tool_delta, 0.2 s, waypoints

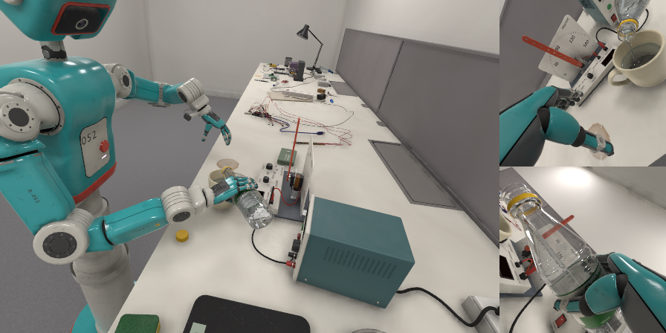R 18 373 489, 72 60 35, 51 -80 31, 53, tips 13 0 82, 13 63 83, 2 62 83, -8 63 81, -19 69 67. L -77 348 715, 0 100 0, -99 0 12, 63, tips 10 8 81, 14 -69 82, 3 -70 83, -8 -70 80, -19 -69 68. Camera 493, 4 52 86, 100 -8 0

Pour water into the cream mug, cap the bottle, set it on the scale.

R501497501501504505485t501546487i500473498m501483497r501495500l500500500 L500500500500500500500
